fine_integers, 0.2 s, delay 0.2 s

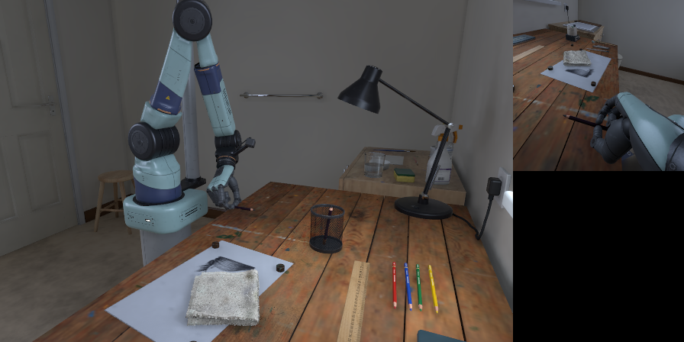R 17 278 38, 8 43 -90, 99 -14 2, 0, tips 17 36 106, 20 53 108, 7 44 67, -10 42 59, -22 40 54. Camera 814 726 392, -88 -41 -25, -42 91 -1
1738,27789,3783,-21217,-18526,-5054,0,1735,3561,10612,1958,5322,10794,673,4398,6665,-971,4195,5892,-2158,4019,5359

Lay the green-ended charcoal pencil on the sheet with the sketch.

11988,34451,6122,-21998,-19837,-6230,41,1835,3961,10512,1958,4922,10593,673,4398,6564,-1057,4172,5950,-2131,4018,5356
